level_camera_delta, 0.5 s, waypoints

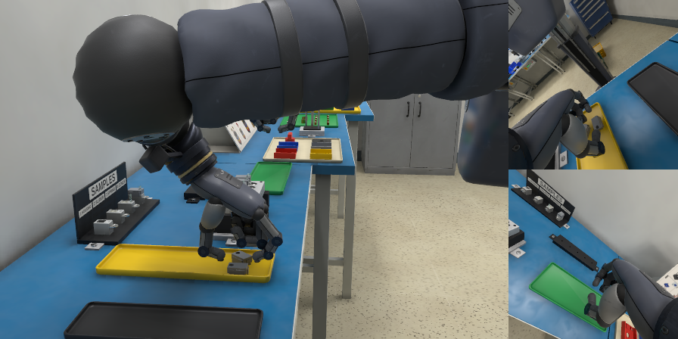R 43 221 1150, 0 100 0, -99 0 13, 6, tips 17 32 107, 18 62 108, 7 43 74, -10 40 66, -22 39 59. L -25 311 668, 0 100 0, -99 0 12, 23, tips 17 -21 107, 17 -73 107, 7 -43 74, -10 -40 66, -22 -39 59. Base. Camera 331, 0 26 97, 100 1 0

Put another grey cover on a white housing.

R500500500500500500499t500500500i500500500m500500500r500500500l501500499 L499511502500500500492t501495499i501508500m500500500r500500499l500500499 B500500500
